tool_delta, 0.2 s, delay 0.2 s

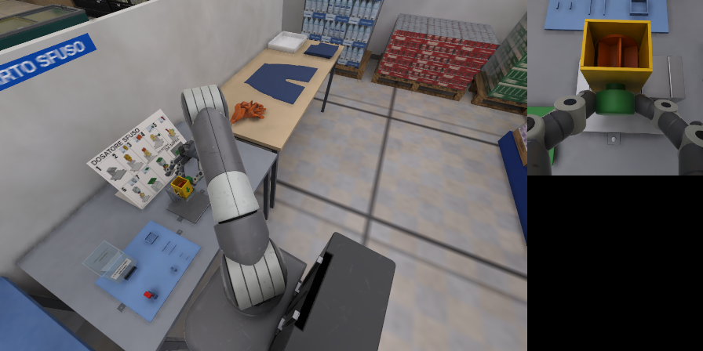R -333 758 578, -27 75 -60, -89 3 45, 33, tips 0 -29 175, 30 95 176, 0 27 178, -30 95 176. Camera 908, 0 79 62, 100 0 0

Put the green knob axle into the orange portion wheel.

R501499499488500489485t500511497i500501500m500482494r500500500
